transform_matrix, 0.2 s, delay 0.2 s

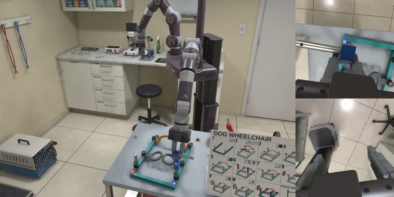R 279 -385 335, 0 0 -100, 0 -100 0, 94. L 342 721 169, 19 27 -94, 81 -58 0, 26. Base. Camera 653 1548 898, -19 -88 -44, -97 22 -2
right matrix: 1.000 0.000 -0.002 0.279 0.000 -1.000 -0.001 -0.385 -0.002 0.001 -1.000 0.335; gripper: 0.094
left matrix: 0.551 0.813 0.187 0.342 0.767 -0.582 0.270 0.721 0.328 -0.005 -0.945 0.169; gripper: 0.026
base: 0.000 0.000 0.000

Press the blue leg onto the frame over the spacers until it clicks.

right matrix: 1.000 0.000 -0.001 0.279 0.000 -1.000 -0.001 -0.385 -0.001 0.001 -1.000 0.335
left matrix: 0.552 0.813 0.188 0.342 0.766 -0.583 0.271 0.720 0.329 -0.005 -0.944 0.153; gripper: 0.000
